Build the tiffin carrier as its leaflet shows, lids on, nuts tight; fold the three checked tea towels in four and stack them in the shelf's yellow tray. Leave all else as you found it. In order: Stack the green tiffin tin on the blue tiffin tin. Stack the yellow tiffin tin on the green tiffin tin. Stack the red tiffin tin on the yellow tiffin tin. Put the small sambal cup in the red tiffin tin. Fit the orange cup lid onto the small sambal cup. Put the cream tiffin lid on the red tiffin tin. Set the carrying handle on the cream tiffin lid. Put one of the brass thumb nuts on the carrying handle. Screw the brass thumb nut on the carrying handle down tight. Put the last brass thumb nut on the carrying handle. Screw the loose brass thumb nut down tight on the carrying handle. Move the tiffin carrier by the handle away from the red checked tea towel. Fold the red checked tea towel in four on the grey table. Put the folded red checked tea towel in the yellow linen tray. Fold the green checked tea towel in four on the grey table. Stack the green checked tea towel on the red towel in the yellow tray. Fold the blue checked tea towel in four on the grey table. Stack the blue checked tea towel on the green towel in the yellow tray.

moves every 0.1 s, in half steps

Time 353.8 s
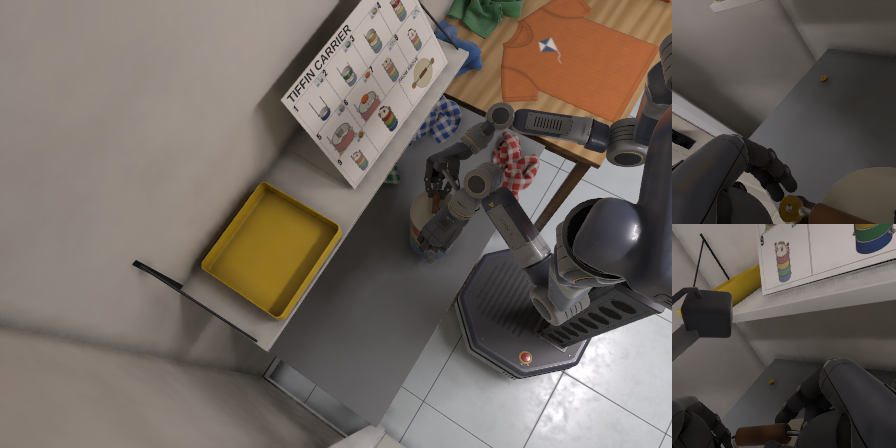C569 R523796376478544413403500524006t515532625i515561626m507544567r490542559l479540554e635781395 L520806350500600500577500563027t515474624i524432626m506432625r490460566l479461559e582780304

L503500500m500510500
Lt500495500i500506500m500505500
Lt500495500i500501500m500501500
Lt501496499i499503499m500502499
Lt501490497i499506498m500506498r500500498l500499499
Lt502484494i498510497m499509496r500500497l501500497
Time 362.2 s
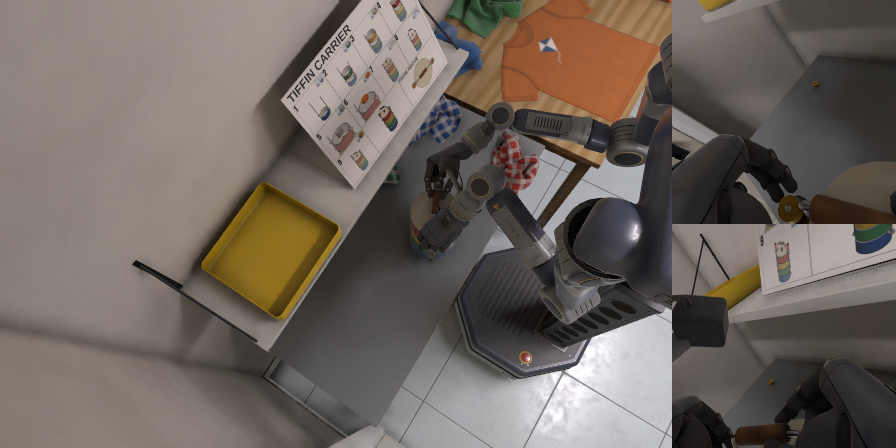C569 R523796376478544413403500524006t516533625i516561626m507545563r490543556l478542551e635781395 L520806350499600500580500561027t515475624i524432626m506433625r490460566l479461560e585780305

hold
hold
Rt500510497 L503498500t500493500i500506499m500504500
Lt500490500
Lt500494501i500506500m500504501
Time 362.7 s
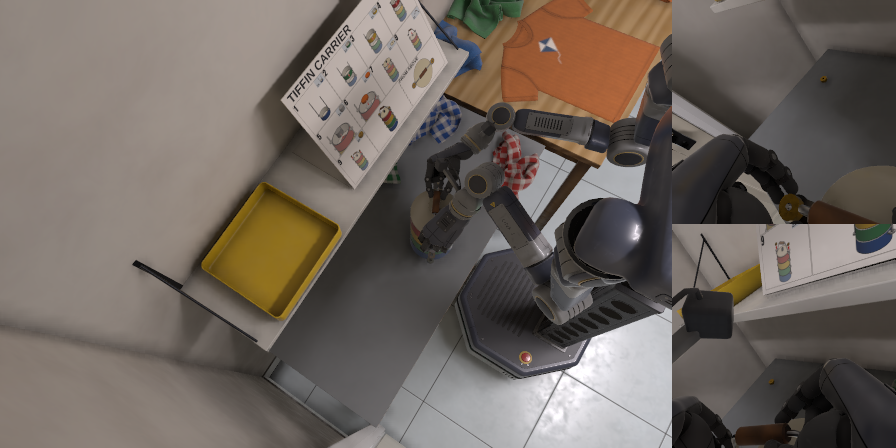C569 R523796375478544413403500524006t515533625i516561626m507545563r490543556l478542551e635781395 L520807350500600500578500563019t515470624i524436625m506435625r490460566l479461560e583780305

Lt500502500i499500500m500504500
Lm500505500
Lt501494498i499503499m500501499
Lt501487497i499507498m500503498r500499498l500500498
Lm500503498r500500497
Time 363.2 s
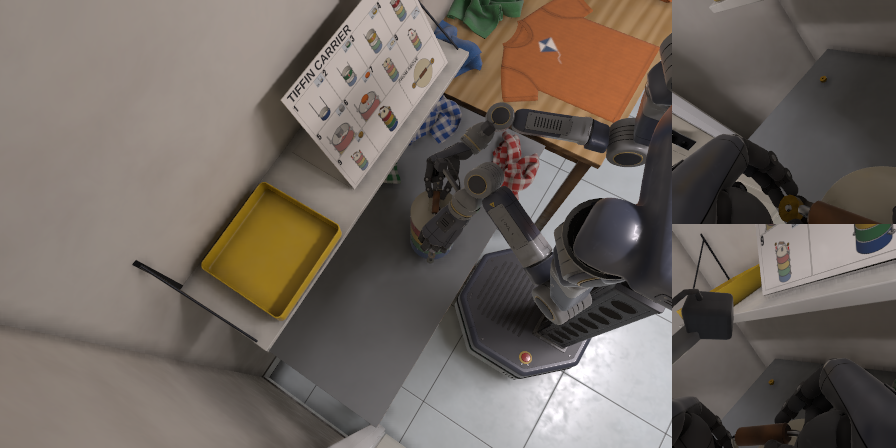C569 R523796376478544413403500524006t515533625i516561626m507545563r490543556l478542551e635781395 L520807350500600500578500563017t515469624i524437625m506438625r490460565l479461559e583780305

L503498500500512500500t501488497i499507498m500505498l501500497
L501498499500532500500t501488497r500500497
L501500499500544500500i499508498r500500497l501499497
L504500499500548500500
L504498499500550500500t501486496m500506498r500500497l500500498
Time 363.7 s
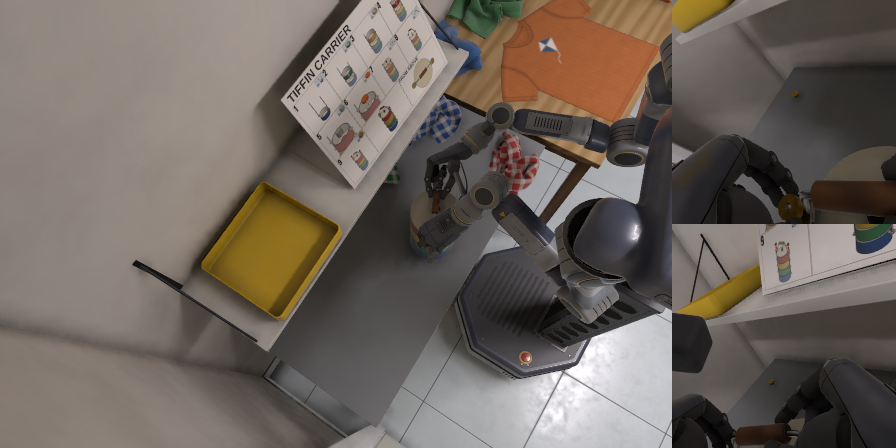C569 R523796376478544413403500524006t515533625i516561626m507545563r490543556l478542551e635781395 L520807350501600500593499538016t515468624i524436625m506438625r490460561l479460555e597777305

L501498499501550501500t502485495i499510497m500507497l500500498
L501500499501550501500t502483495r500499497l500500498
L501498499500550503500t501488497i499508498m500505498l500499498
L503498500499550501500
L503500500500550500500r499499499l500499499
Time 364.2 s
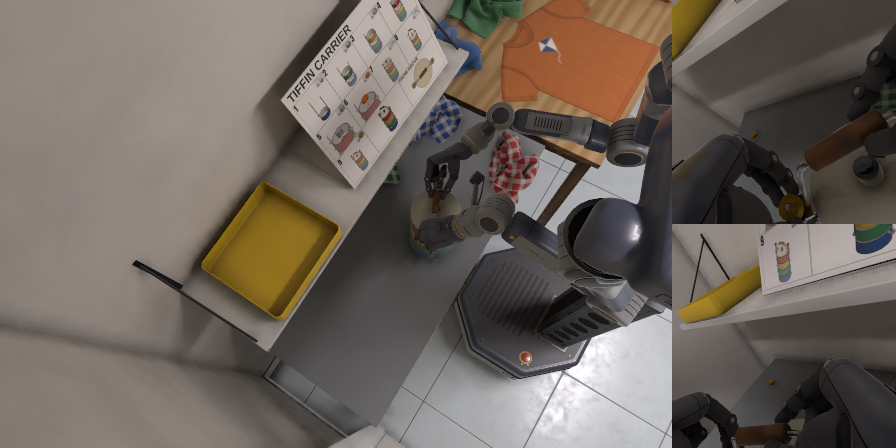C569 R523796376478544413403500524006t515533625i516561626m507545563r490543556l478542551e635781395 L520807350500600500600500491016t515468624i525437626m506438625r490459557l479459552e609773302

L503500500500550500500l500499499
L503500500500548500500
L503500500500538500500r500499499
hold
hold
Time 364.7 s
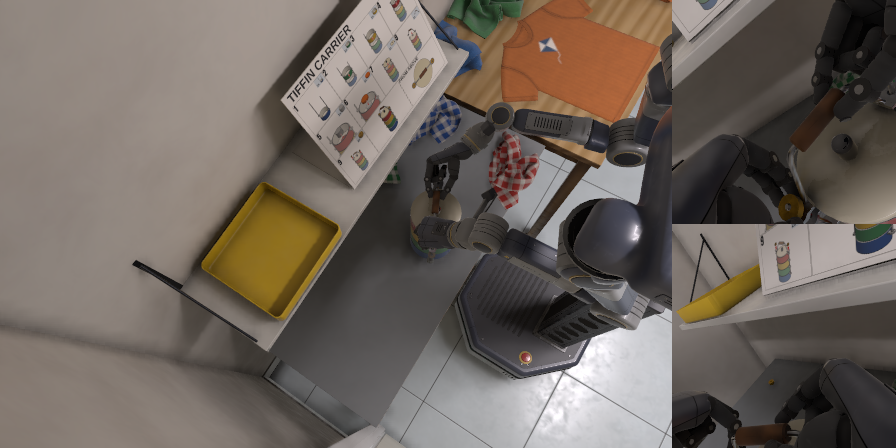C569 R523796376478544413403500524005t515533625i516561626m507545563r490543556l478542551e635781395 L520807350500600500590500457015t515468625i524437626m506438625r490458556l478458551e609772300

Lt501487496r500499499
Lt501485495i498509497m500506498
Rt501505499i501495499 L503498500500502500500t502483494i498510497m500507497
Rt501500500i500499500
Rt500498500i500501500
Rt500497500i500502500 Lt501489496i498508497m500505498
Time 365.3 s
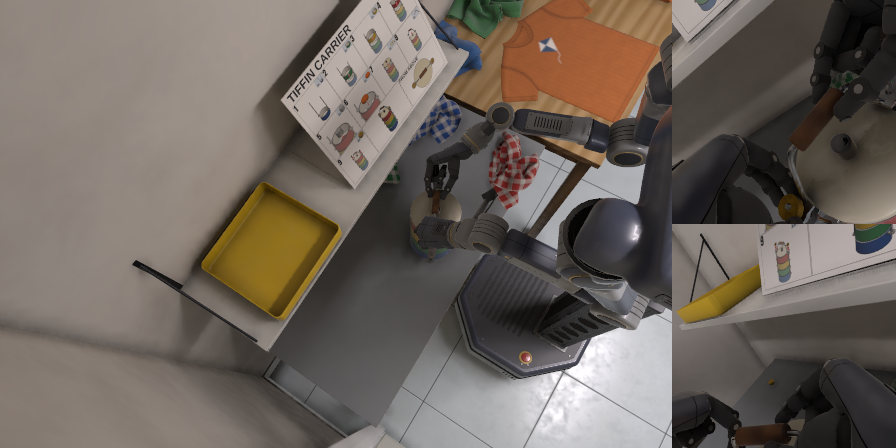C569 R523796376478544413403500524008t516531625i515562626m507545563r490543556l478542551e635781395 L520807350500600500590500456015t515467624i524437626m506438625r490457556l478458551e609772300

Ri500503500 Lt501487496
Lt501488497
Ri500501500m500499503r500498502l501499502 Li498507498
Rr500499503l500499502 Lm500504498
Rm499499507r500498507l501498505
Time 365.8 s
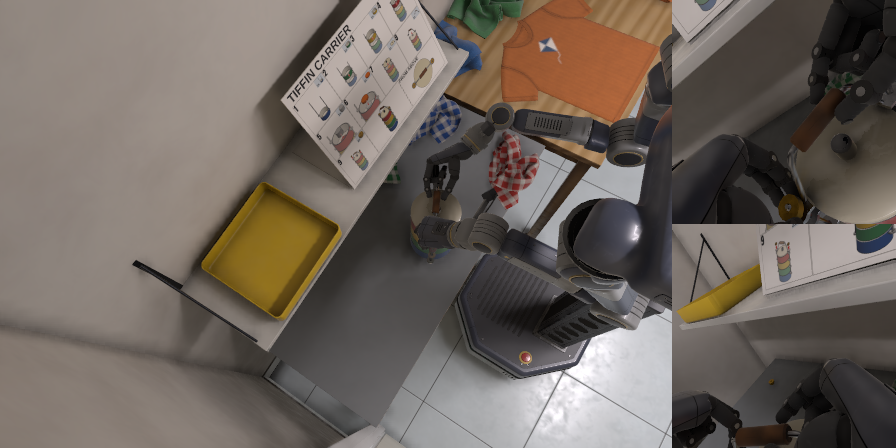C569 R523796375478544413403500524010t515529625i516565626m507544565r490542558l478541552e635781395 L520807350500600500590500456016t515468625i523437625m506438625r490457556l478458551e609772300

Rm499500505r500500504l500499503
Rm500501504r500499503l501499505
Rm500500502r500500502l501499504
Ri499499499m500500502
Rm500500502r500500502 L501500499t501494498i500504499m500502499
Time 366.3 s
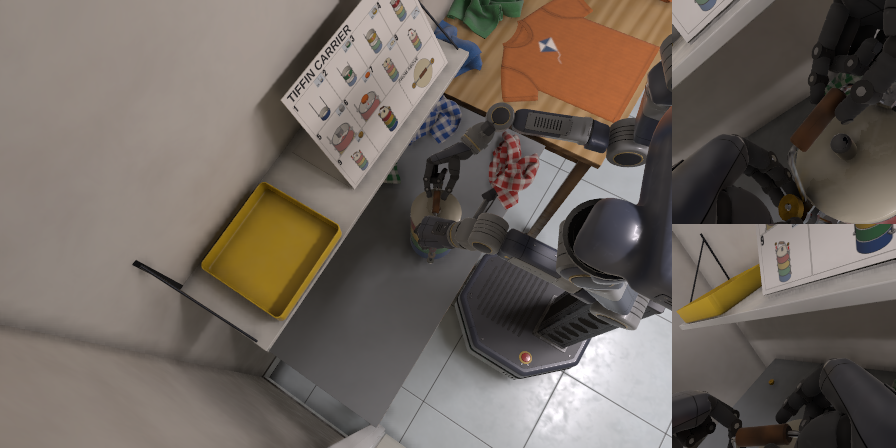C569 R523796375478544413403500524010t515529625i515564625m506544571r490541564l479539559e635781395 L520807350500600500590500456016t515468625i523437625m506438625r490457556l478458551e609772300

Rm500500502r500500502l500500501 L501502499t500499500i500501500m500501500
Rm500500502 L503502500500482500500t500501500i500498500m500498500
Rr500499501 L503502500500452500500t500502500i499497500m500497500
Rm500499501r500499501 L503502500500432500500t500503500i500496500m500496500
L503500500500426500500t500504500i500496500m500496500e485508522
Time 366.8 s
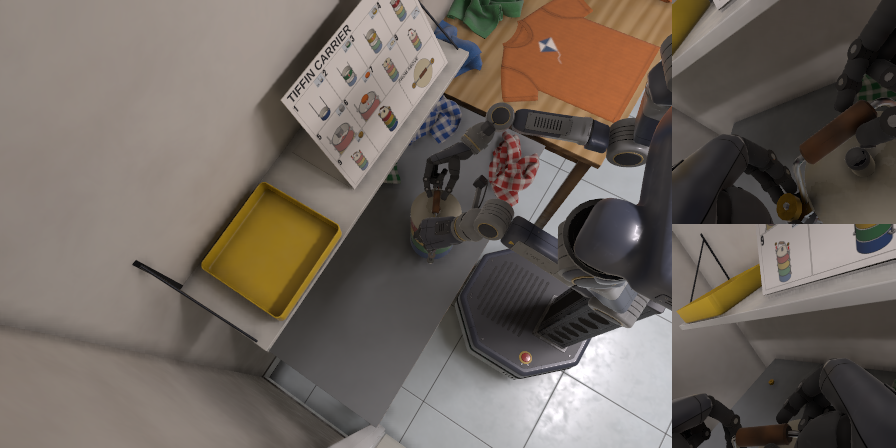C569 R523796375478544413403500524009t515529625i515564625m506544574r490540566l479539560e635781395 L520807350500600500600500492023t515471625i523433626m506435625r490457556l478458551e609773302

L501498499500426500500t500504500i500499500r500500501
L500498497500426500500r500501502l500501504
L501498499500424500500r500502506l500501503
L500498500500424500500r500501504l501502506
L500500497500442500500l501501504
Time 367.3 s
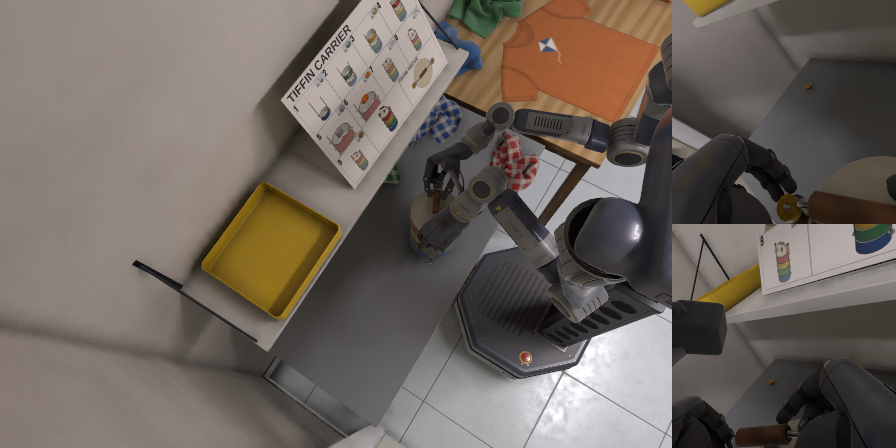C569 R523796376478544413403500524009t515529625i515564625m506543574r490540566l479539560e635781395 L520807350499600500582501558027t515475625i523432626m506432625r490459561l479460556e591779306

L502500496500472500500r500502503l500500503
Lr500502503l500500502
Lr500501503
Lt500494500i500505500m500504500r500499503l501501502
hold
